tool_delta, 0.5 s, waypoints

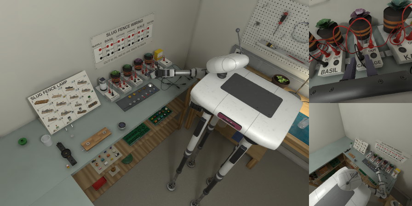R 57 1246 1415, -60 57 56, 69 0 73, 24. Base. Camera 2166, 7 76 65, 100 -9 0

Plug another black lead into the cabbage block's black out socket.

R518508404524447473500 B500500500
